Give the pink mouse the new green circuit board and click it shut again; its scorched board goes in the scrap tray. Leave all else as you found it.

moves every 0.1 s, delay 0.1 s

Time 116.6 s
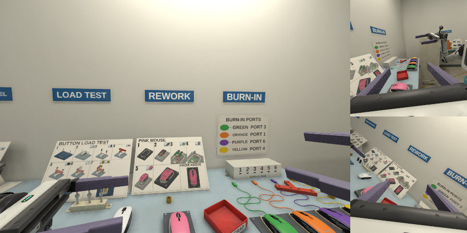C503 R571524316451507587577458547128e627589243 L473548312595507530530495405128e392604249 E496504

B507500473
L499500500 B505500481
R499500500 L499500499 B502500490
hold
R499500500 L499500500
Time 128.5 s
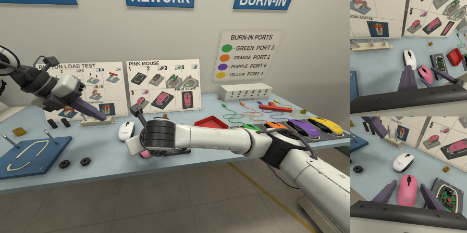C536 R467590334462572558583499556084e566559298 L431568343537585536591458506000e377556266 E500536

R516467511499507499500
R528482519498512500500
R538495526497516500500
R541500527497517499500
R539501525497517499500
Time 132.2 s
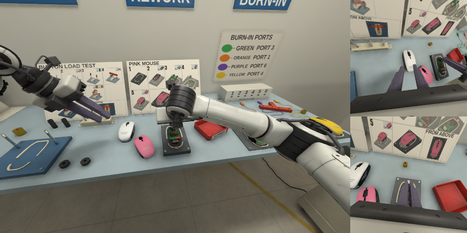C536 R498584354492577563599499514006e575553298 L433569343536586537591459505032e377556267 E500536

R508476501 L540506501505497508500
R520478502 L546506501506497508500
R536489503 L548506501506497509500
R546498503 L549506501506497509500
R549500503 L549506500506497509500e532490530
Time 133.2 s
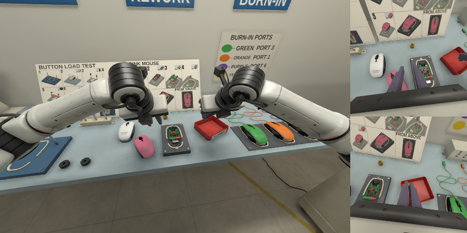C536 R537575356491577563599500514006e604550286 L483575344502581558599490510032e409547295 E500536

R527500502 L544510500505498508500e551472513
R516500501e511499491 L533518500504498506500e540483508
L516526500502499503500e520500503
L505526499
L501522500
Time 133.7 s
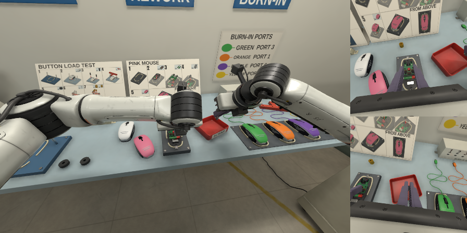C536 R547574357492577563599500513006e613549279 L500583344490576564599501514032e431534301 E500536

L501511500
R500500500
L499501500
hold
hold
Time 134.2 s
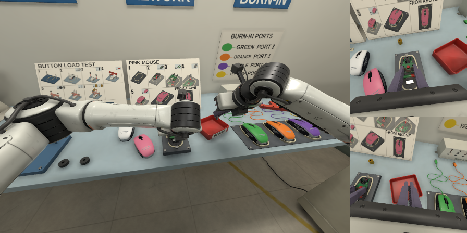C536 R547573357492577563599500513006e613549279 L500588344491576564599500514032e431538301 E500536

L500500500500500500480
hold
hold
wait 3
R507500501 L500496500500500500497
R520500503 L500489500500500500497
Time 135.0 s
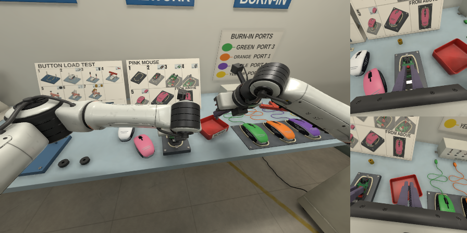C536 R547574357492577563599500513006e613549279 L500588344491576564599500514015e431538301 E500536

R533500505 L501482500500500500497
R544500507 L503478501500501500500
R551500508 L514480504501504500500
R553500508 L531487510501510500500
R553500508 L545494514501514500500
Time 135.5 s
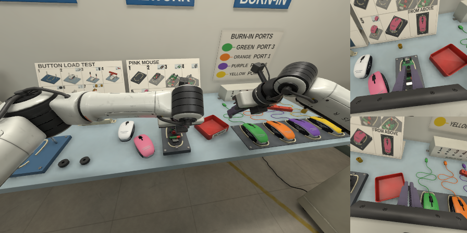C536 R567574360492577563599500513006e622549269 L503579345493576565599500511015e433533301 E500536

R551500507 L549498516501516500500
R544500506 L550499515502517499500
R532500505 L550499515502517499500
R519501503 L548502515502516499500
R508500501 L546506514502515499500
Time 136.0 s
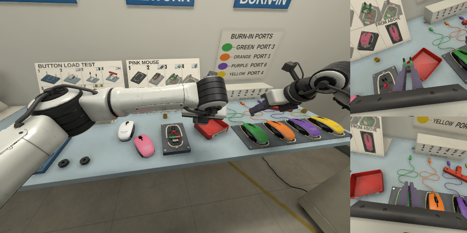C536 R592574363491577563599500514006e629548258 L529577353512575565598500482015e447533301 E500536

L535510510501512499500
R500500500500500500500 L519515505501507499500
R499500500 L507513502
L502507500
hold
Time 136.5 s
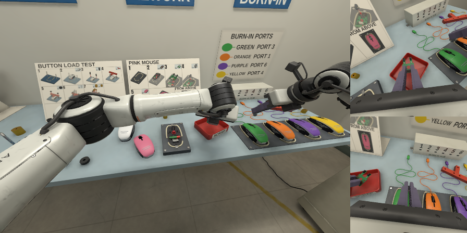C536 R594574363492577563599500514006e629548257 L544582357523574563594500466015e455537300 E500536

hold
hold
L500508501500502500500
L500516501500503500500
L500520500500502500500
L500519500
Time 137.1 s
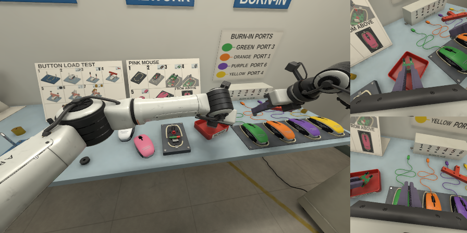C536 R593574363491577563599500514006e629548257 L544586357525574563593500463015e454539300 E500536

L499515500
L499510500
L500505500
hold
hold
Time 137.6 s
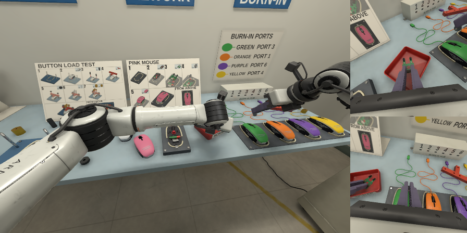C536 R593574363492577563599500513006e629548257 L544593357525574563593500463015e453543300 E500536

hold
L500500500500500500519
hold
hold
hold
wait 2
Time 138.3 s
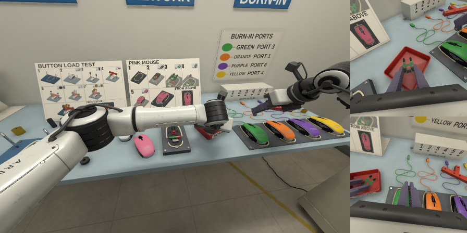C536 R593574363492577563599500513006e629548257 L544593357525574563593500463034e453543300 E500536

R493500499 L500493500
R481500497 L500481500
R467500495 L494471498
R455500494 L484466496
R449500493e487501521 L471471494499499500500
R447500492e484500524 L458483492499498500500
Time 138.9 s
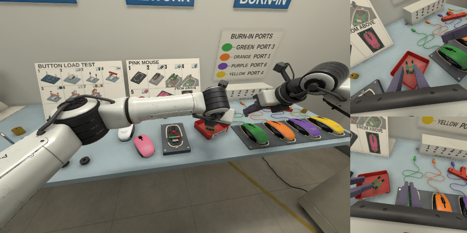C536 R580574362492577563599500513006e627549262 L541582356525574563593500463034e450537301 E500536

R447499492 L450491490500497500500
R448500493 L448495489500497501500
R456500494 L449494489499498501500e452494493
R468500495500499501500 L449494489499498500500
R481500497 L449494489499497500500
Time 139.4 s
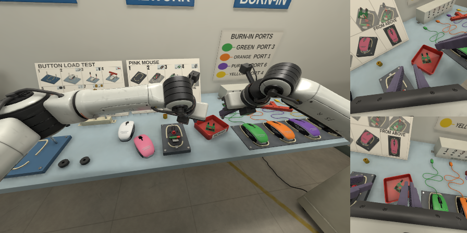C536 R552574358492577563599500513006e616549277 L515575351523574563594500466034e425534300 E500536

L449495489499497501500
R499500500 L448495489499497501500
L448495489
L449495489499498501500
L449495489499497501500e459498470
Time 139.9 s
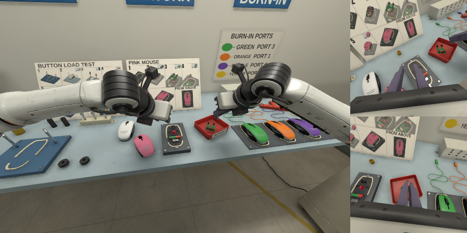C536 R547573357490577563599501514006e613550279 L483571344520574564596500471034e395534287 E500536

L449494489500497500500e460498465
L449494489500497500500e462501462
R500500500500501499500 L449494490499497501500e465501460
L449494490499497501500
L449494489
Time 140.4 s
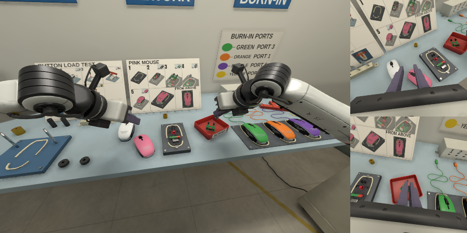C536 R547574357491577563599500514006e613550279 L458568339517574565597500475034e378534270 E500536

L449494489499498500500
L449494489499497500500
L449494489500497500500
L449494489500497500500
L449495489499497501500
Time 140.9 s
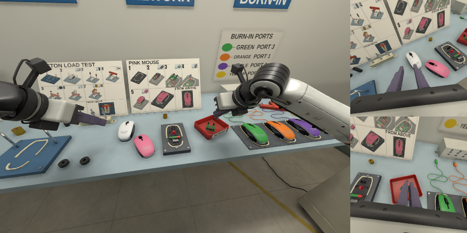C536 R547574357491577563599500514006e613550279 L429565333514575565598500480034e364536243 E500536

L449496489499498501500
L449496489500498500500
L449497489500497500500
L449497490499497500500e501504471
L449498490499497501500e502505475
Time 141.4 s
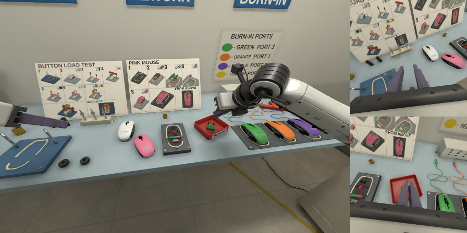C536 R547574357491577563599500513006e613550279 L401562327511575565599500484034e362538220 E500536

L449499489500497501500e502504477
L449499488e503503479
L448500489500498500500e504503485
L448501489499497500500e502502490
L449500489499497501500e502502493
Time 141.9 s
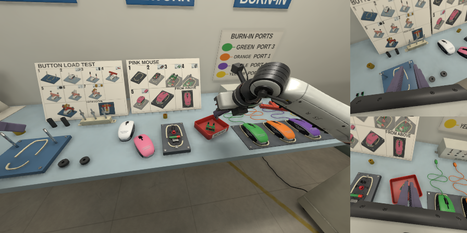C536 R547573357492577563599500513006e613550279 L372561321508575565599500488034e364540208 E500536

L449499489500497501500e501502496
L449500489500497500500e500501499
L449501489500497500500e499500503
L449500489500497501500e498498506
L448500489499497501500e498498510
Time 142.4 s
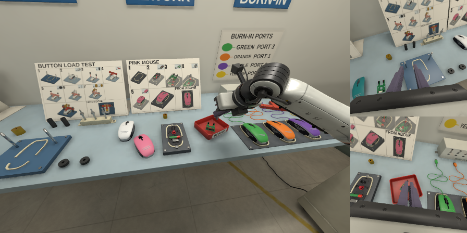C536 R547574357492577563599500513006e613550279 L343561315505576565600499493034e364540206 E500536

L448500489499497501500e497498515
L450500489500497501500
L451500490500497501500
L457500492
R500500500 L469500494500498501500
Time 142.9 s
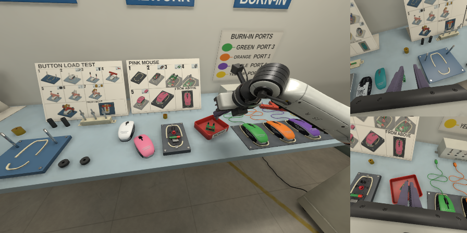C536 R547574357492577563599500513006e613550279 L315562309502576565600500498034e362539215 E500536

L482500496
hold
hold
hold
hold
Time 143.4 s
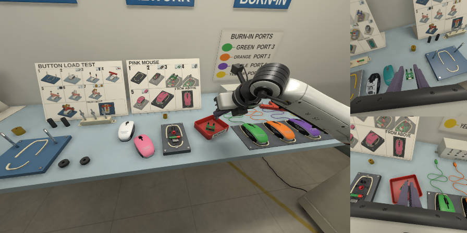C536 R547574357492577563599500513006e613550279 L306562307500576565600500499034e362538221 E500536

L498509500500499500500
L496520500
L496531500500499500500
L497538500
L498542500500499500500
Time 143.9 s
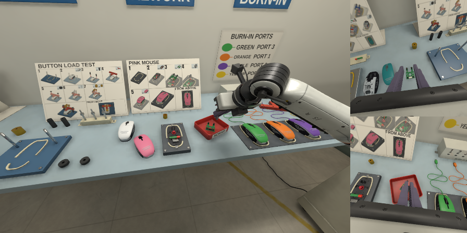C536 R547574357492577563599500513006e613550279 L305570307499576565600500501034e362538218 E500536

L499542500
L499536500
L499528500e500504500
Re500502500 L500519500e500505500
L501512500
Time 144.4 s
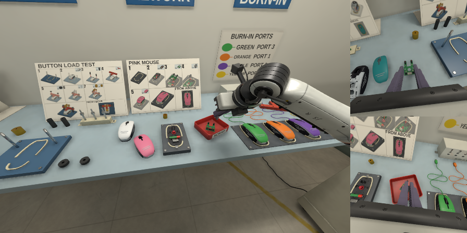C536 R547573357492577563599500513006e613550279 L304590307499576565600500502034e363539215 E500536

L500505500
hold
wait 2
L500500500500500500477
hold
hold
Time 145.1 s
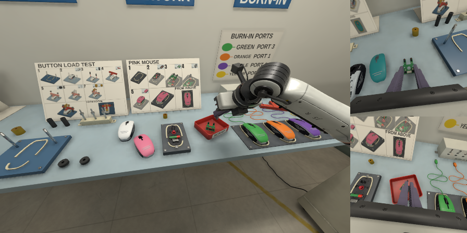C536 R547573357492577563599500513006e613550279 L304594307499576565600500502034e363540215 E500536

hold
hold
hold
L501493500
L501481500
L500468500
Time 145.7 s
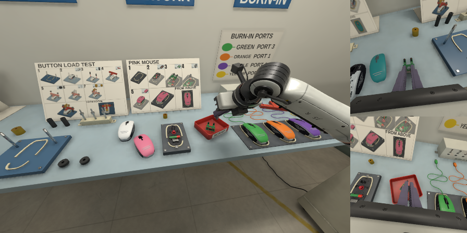C536 R547573357492577563599500513006e613550279 L304592307499576565600500502015e363540215 E500536

L500456500
L503450501
L507450502
L519459504
Re500499500 L535474507500499500500e502503486
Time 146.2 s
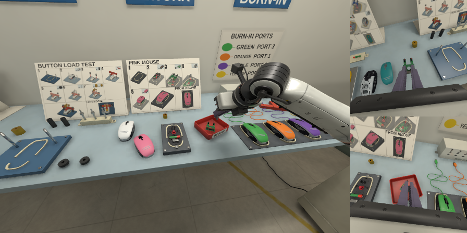C536 R547573357492577563599500513006e613550279 L306569307499576565600500502015e362538217 E500536

L546487509e502504478
L551496510e503503478
L552501510500500499500e503502482
L552502511e502501486
L553501511500500499500e501500491
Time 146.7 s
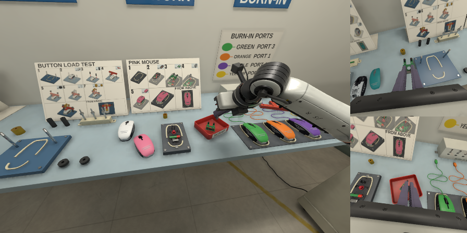C536 R547573357492577563599500513006e613549279 L330561312497576565600501504015e364539207 E500536

L553501510e501500494
L552501510500500499500e499500498
L551500510500499499500e498499503
L552500511e497498507
L552500511e497498512
